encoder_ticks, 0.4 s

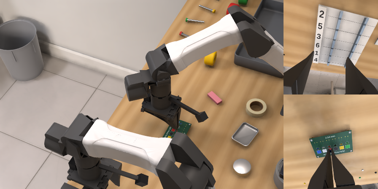R joints 41 40 69 71 90 41, 352 -9 821, 1 1 -100, 1 100 1, 4. L joints 1 22 80 77 91 1, 392 297 894, 3 2 -100, -1 100 2, 75. Camera 4 717 1955, 34 -54 -77, -89 -45 -7
2512,2504,2828,2853,3071,2517,4,2059,2295,2959,2921,3087,2064,75

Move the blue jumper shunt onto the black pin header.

2527,2530,2797,2862,3071,2529,0,2059,2295,2959,2921,3087,2064,75
